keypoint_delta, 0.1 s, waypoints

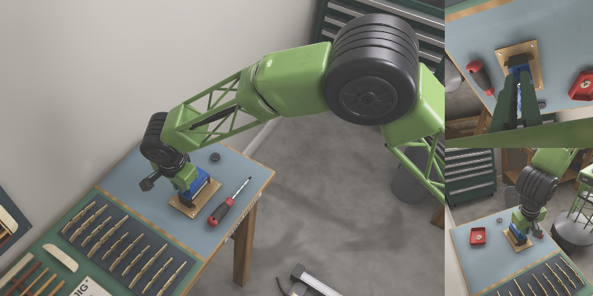R -117 930 588, 6 99 9, -82 0 57, 7. Base. Camera 1886, -1 79 62, 100 1 0

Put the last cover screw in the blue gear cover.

R503512503493500501505500492 B500500500
